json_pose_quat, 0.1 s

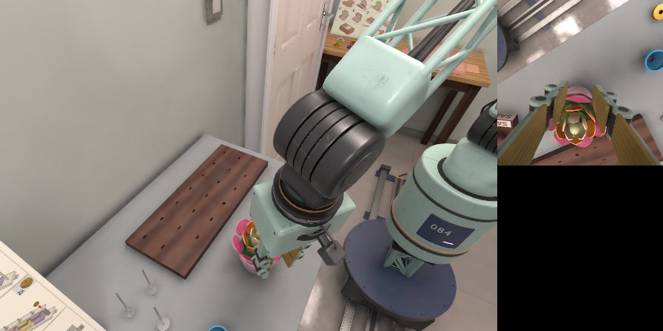R 637 -411 122, -9 -11 -99, 79 -62 0, 45. Camera 907 -343 636, -65 -33 -68, -48 88 3
{"arm": {"position": [0.637, -0.411, 0.122], "rotation": [0.029, 0.897, 0.437, -0.064], "gripper": 0.045}}

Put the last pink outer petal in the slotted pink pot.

{"arm": {"position": [0.637, -0.411, 0.118], "rotation": [0.032, 0.897, 0.436, -0.067], "gripper": 0.044}}
